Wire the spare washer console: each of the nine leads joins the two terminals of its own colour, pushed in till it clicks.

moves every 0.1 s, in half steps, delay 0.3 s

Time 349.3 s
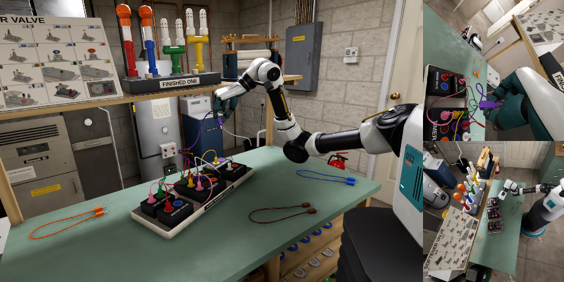C519 R507551461468594514410474465002t517535624i517559625m506545562r490543555l478542550e580581459

R509546532507522486500t501511497i501490497
R509574554508534480500t501510497i501492497
R509586571509544477500t501508498i501493498m500500501
R505590588511550481500l501500500
R502586597513554484500t500509497i501491497
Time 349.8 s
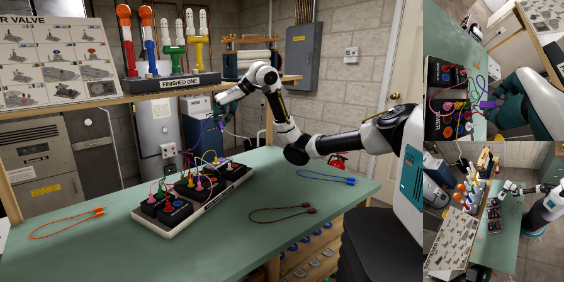C519 R508559467477595521405483476002t517535624i516560625m506545562r490543555l478542551e580584457

R497578605516552492500t500511497i501490497
R493572610519550497500t500512496i501489496
R494566614526546500500t501513496i502488496
R493560617532540498500t501513495i502486495
R494558619539534498500
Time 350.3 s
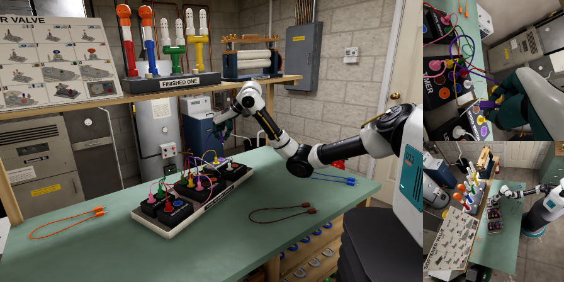C519 R509578489499594533401494513002t517535624i516560625m507545563r490543555l478542551e581592452

R495552616544526497500i502487496
R496552606546518496500
R496554592543510496500
R499560563531504496500
R501560538518502498500
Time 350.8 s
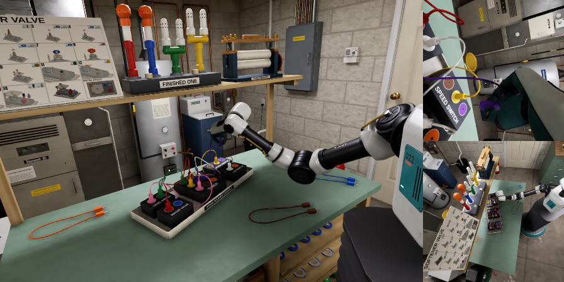C519 R508593519513581557409488539002t517536624i516560625m507545563r490543555l478542551e581596448

R502554518
R503542508t500508497i501492497
R501522502t500504499i501495499r499500501
R502506499m500499501r500499501l500500501
Rm500499502r500499502
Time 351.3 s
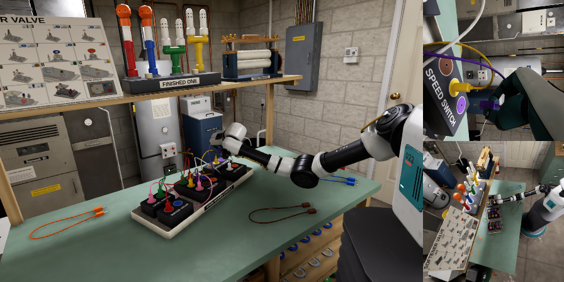C519 R507607532518570569410484540002t517535624i516560625m507545563r490543555l478542551e583600446

R503496498501500502500t500506498l501499501
hold
hold
R501494497
hold
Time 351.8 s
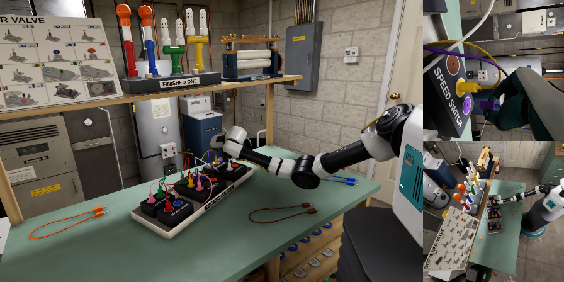C519 R508610532517570570410483539003t516534624i516560625m507544564r490542557l478541552e583601446

hold
R501494497
hold
hold
R502494496
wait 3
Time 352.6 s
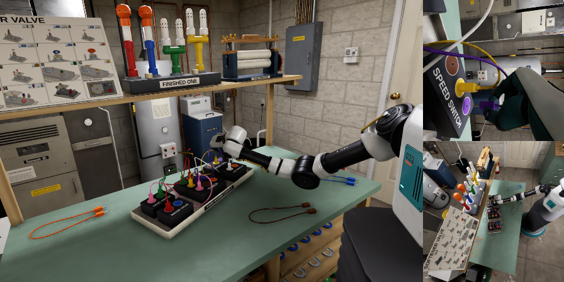C519 R507609532517570570410483539003t516534624i516560625m507544565r490542558l479541552e583601446

R504506499502500503500
R506516498503500505500
R506518498503500505500
R503512498
R502508499
R502508496
